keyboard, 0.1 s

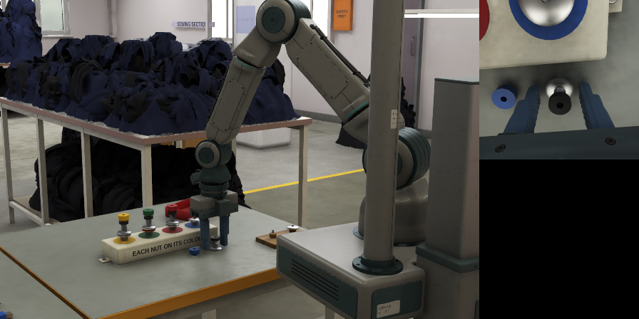R -60 535 1568, 1 100 0, 79 -1 61, 42. Base. Camera 1373, 0 21 98, 100 0 0

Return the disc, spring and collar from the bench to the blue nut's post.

> f1
